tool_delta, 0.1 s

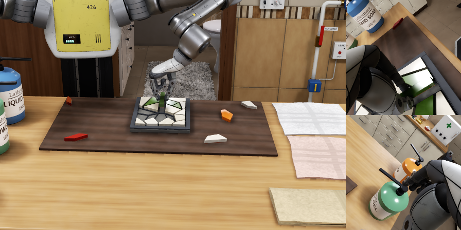R -524 411 1432, 0 100 0, 14 0 -99, 104, tips 9 -10 133, 25 112 135, 7 113 135, -11 113 131. L -27 671 1548, 0 100 0, 100 0 -1, 3, tips 16 -37 134, 17 -64 135, 7 -49 68, -11 -46 60. Base. Camera 733, 1 43 90, 100 -1 0

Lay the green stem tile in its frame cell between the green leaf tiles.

R500500500500500500500 L500500503500500500497t501490497i502511497m500500500r500500500 B500500500
